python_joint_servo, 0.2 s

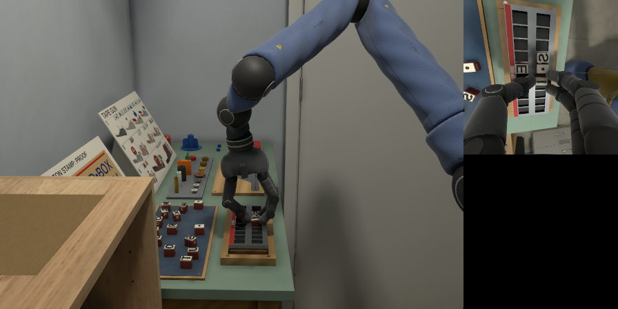R joints -8 135 5 123 -69 40 -25, 497 -521 71, -19 -1 -98, -90 40 17, 17, tips 0 -20 176, 15 19 178, -15 20 178. Torso joints 382. Base. Camera 875 383 523, -32 -90 -29, -94 34 -1
arm.servo_j([-0.139, 2.350, 0.093, 2.139, -1.207, 0.703, -0.437])
arm.gripper.move(0.017)
arm.move_thumb(0.000, -0.020, 0.176)
arm.move_index(0.015, 0.019, 0.178)
arm.move_middle(-0.015, 0.020, 0.178)
torso.move(0.382)
base.move(0.000, 0.000, 0.000)

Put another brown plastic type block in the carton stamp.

arm.servo_j([-0.138, 2.349, 0.093, 2.140, -1.206, 0.701, -0.436])
arm.gripper.move(0.002)
arm.move_thumb(0.000, -0.018, 0.176)
arm.move_index(0.015, 0.017, 0.178)
arm.move_middle(-0.015, 0.019, 0.178)
